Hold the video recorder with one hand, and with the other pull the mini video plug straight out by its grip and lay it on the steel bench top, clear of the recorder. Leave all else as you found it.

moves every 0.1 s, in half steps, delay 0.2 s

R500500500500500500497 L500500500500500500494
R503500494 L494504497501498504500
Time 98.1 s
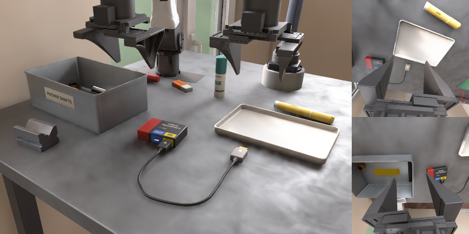C526 R477549405500600500589500455075 L534549389500600500589500455075

R508500485500500500495 L485508494503494510483
R516498470 L469516492504490519500
R522498454500500500494 L457522491505486527487
R525500447 L447524487506484531500
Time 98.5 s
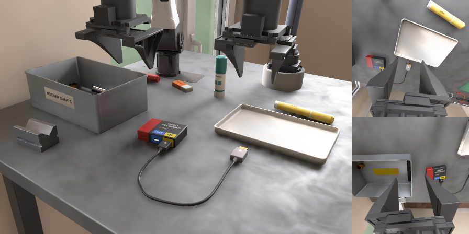C526 R478549403500600500589500455067 L532550388496600501590504457056

R525504445500500500494 L443524485508482533488
R523508446 L439522485510482535500
R519514446502500500495 L439520485510484535487
R516520448502498500500 L441518485510486535500
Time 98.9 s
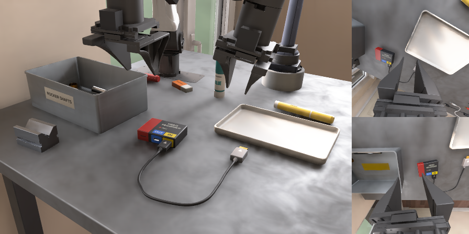C526 R482549393500600499589499455055 L522554386476597504591524467031

R516524450502498500494 L443518485510486535490
R516528452 L449514486510486535500
R516532454 L455512486510488535494
R516534456 L461510489510490537500
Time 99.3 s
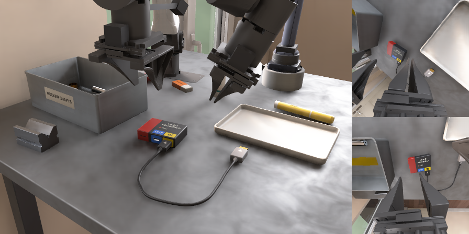C526 R486553383500600500590500456044 L511558383453588507586547478006

R515536458 L467508492510492537500
R517536458 L474506495510492535500
R517532462500500500497 L484502496510494533500
R518526468500498500497 L492500497507496527500
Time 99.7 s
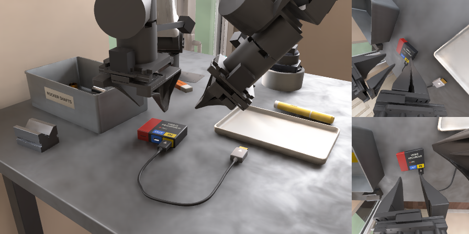C526 R488558375500600500590500456044 L505560381436576508575565486000

R517520478 L496498500506498521500
R512512485 L498498500504498515500
hold
R502502498
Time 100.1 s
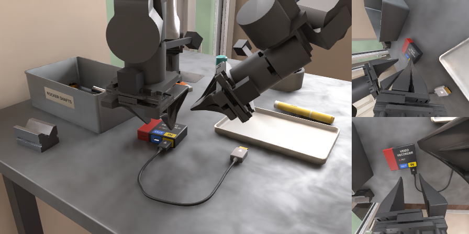C526 R492564369501600500590500457041 L503560381422562509562578492000

L500498502
hold
R502504500 L496502500
R502508498500502502497 L490510499501500504500
R502514496 L484526498501498504500
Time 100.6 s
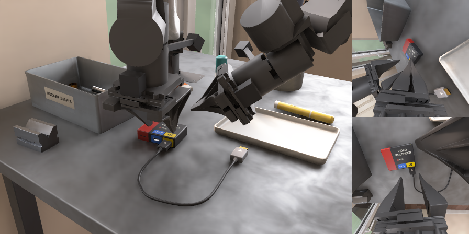C526 R492564368501600500590499457041 L503561381421561509560580493000

R505520495500502504500 L478538501503496506500
R505524495 L478540499
R504528497501500504500 L484534500503498504500
R504528497 L504542502501498492500
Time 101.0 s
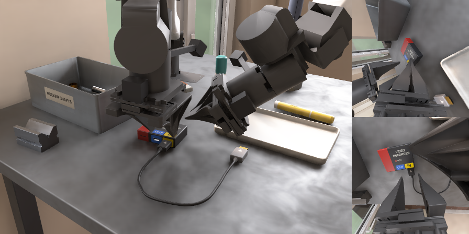C526 R493567367499600500590501456038 L499566381419558509558581495000

R502528498501500504497 L532562506501498476500
R500524498500502504497 L556584507501496460500
R500518500 L579612510503494446500
R500512500 L590622509501494440500
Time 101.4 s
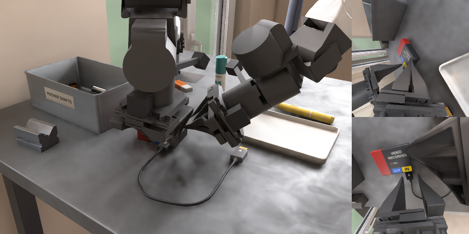C526 R494572367497600500590503456035 L498570381419558509558581496000

L588618509
hold
hold
R498504502498500498495
R497508506499500496465
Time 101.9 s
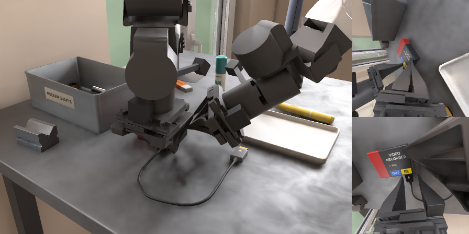C526 R494573367496600500590504456035 L499572381420560509560580496000

R499506506
R500504504498502498500
hold
hold
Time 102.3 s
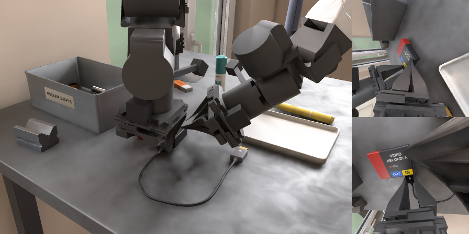C526 R493574367498600499590502456016 L499572381420560509560580496000

hold
R500504500
R496504483494500501500
R492504465485500504500 L586610508
R488504448477502507500 L587610513501496442500
R484502432471502509500 L589610517503498442500
R480502419465502510500 L590612519505500440500
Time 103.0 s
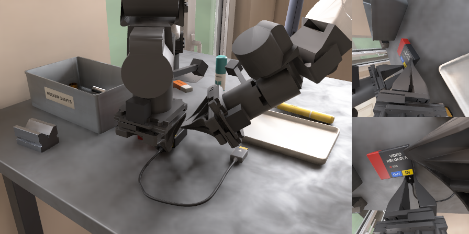C526 R492574367497600498590502455016 L499572381420560509560580497000

R477502409460502511500 L594612522505502440500
R474502400458504513500 L600616526506502436500
R473500392456504513500 L607624529506502432500
R471500390 L615626532507502430500
R472500396 L621628533507504428500
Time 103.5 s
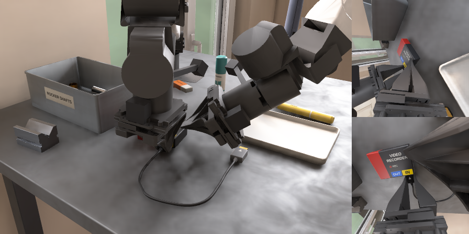C526 R492574367497600497589502455016 L500572381421560510560580497000

R483500442 L621628535
L621628535
hold
L621626535509504427500
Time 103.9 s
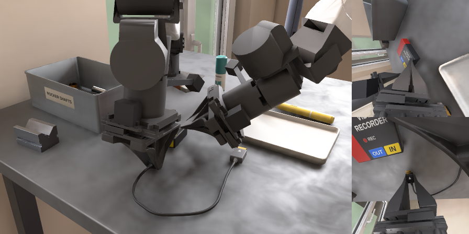C526 R489574355493598482589498454016 L500573381421560510560580497000

hold
hold
hold
hold
